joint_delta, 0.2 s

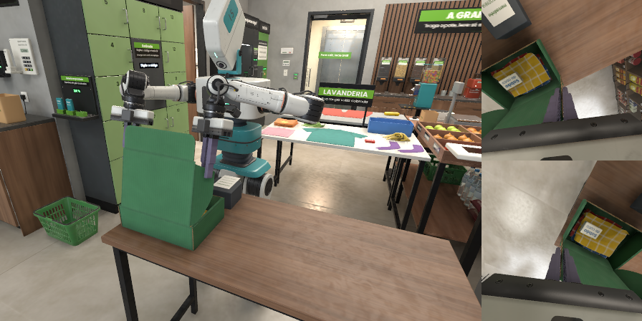R joints 94 21 -78 80 77 -93 33, 586 -83 235, 29 3 -96, -40 91 -9, 7. L joints 95 43 -80 96 80 -94 40, 552 223 234, 29 4 -96, 19 98 10, 7. Torso joints 403. Base. Camera 1123 663 558, -81 -46 -36, -50 87 2

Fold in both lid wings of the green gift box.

R496489506493498494571501 L495491505501497496577501 B500500500
